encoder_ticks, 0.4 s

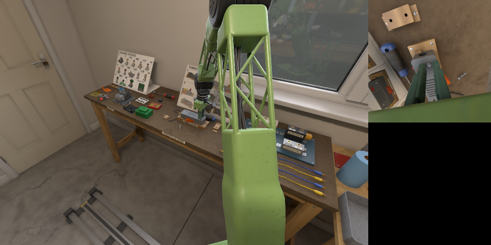R joints 7 34 110 0 36 129, 787 -89 61, 1 0 -100, -70 72 -1, 16. Torso joints 577. Head -12 38. Camera 24 177 652, 77 -16 -61, -21 -98 0
2127,2431,3300,2047,2456,3516,16,577,1912,2479

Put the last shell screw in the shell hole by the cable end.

2105,2425,3282,2062,2487,3215,16,577,1910,2479
